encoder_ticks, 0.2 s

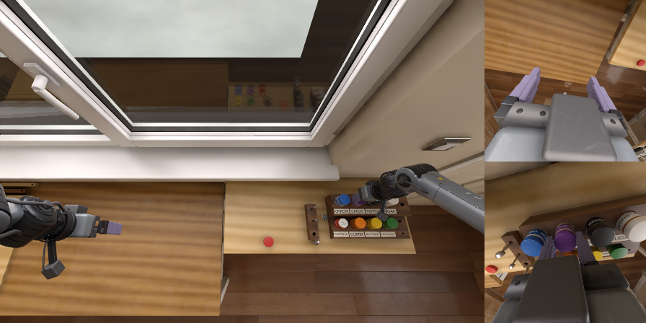R joints 54 61 -99 75 -47 -6 102, 389 -484 121, -1 0 -100, 0 -100 0, 42. L joints 19 95 -34 141 -77 -9 138, 254 388 386, 0 0 -100, 0 -100 0, 94. Torso joints 698. Base. Head 0 69. Camera 216 0 986, 36 0 -93, 0 -100 0
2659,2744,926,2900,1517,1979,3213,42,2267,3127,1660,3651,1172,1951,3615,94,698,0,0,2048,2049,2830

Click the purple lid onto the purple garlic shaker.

2658,2743,926,2898,1519,1979,3211,52,2267,3127,1659,3651,1172,1951,3615,94,698,0,0,2048,2050,2830
